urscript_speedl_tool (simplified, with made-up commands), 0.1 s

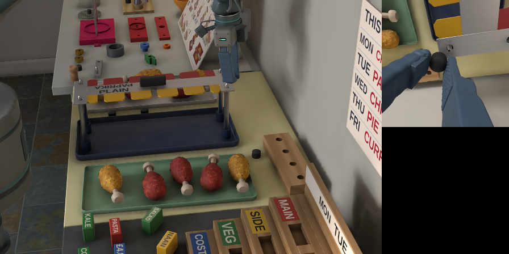R 93 711 1439, 9 100 -3, 31 0 95, 22. Camera 912, -1 52 86, 100 2 0

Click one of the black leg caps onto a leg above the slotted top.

speedl(in_tool([0.031, 0.026, 0.038, 0.00, -0.08, -0.01]), a=5)
rq_move(255)
